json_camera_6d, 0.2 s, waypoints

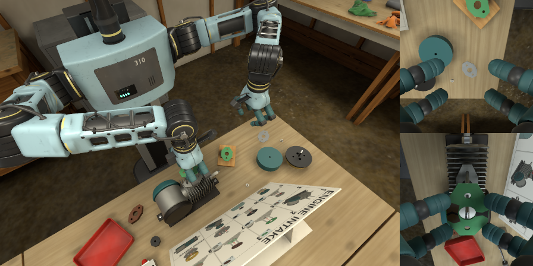R -28 108 586, 7 61 79, 54 64 -54, 29, tips 19 -22 109, 19 24 109, -19 24 109, -19 -22 109. L 169 -49 663, 6 60 79, -54 -65 53, 40, tips 18 28 112, 19 -28 112, -19 -28 112, -19 28 112. Base. Camera 723, -7 -60 -79
{"right": {"position": [-0.028, 0.108, 0.586], "rotation": [0.836, -0.467, 0.288, 0.544, 0.644, -0.538], "gripper": 0.029, "thumb": [0.019, -0.022, 0.109], "index": [0.019, 0.024, 0.109], "middle": [-0.019, 0.024, 0.109], "ring": [-0.019, -0.022, 0.109]}, "left": {"position": [0.169, -0.049, 0.663], "rotation": [-0.837, 0.465, -0.289, -0.544, -0.647, 0.535], "gripper": 0.040, "thumb": [0.018, 0.028, 0.112], "index": [0.019, -0.028, 0.112], "middle": [-0.019, -0.028, 0.112], "ring": [-0.019, 0.028, 0.112]}, "base": [0.000, 0.000, 0.000]}

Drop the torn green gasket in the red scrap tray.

{"right": {"position": [-0.028, 0.106, 0.583], "rotation": [0.832, -0.474, 0.287, 0.550, 0.641, -0.535], "gripper": 0.014, "thumb": [0.019, -0.017, 0.107], "index": [0.019, 0.018, 0.106], "middle": [-0.019, 0.018, 0.106], "ring": [-0.019, -0.018, 0.106]}, "left": {"position": [0.169, -0.048, 0.663], "rotation": [-0.830, 0.473, -0.295, -0.554, -0.641, 0.532], "gripper": 0.039, "thumb": [0.018, 0.028, 0.112], "index": [0.019, -0.028, 0.112], "middle": [-0.019, -0.028, 0.112], "ring": [-0.019, 0.028, 0.112]}, "base": [0.001, 0.000, 0.001]}
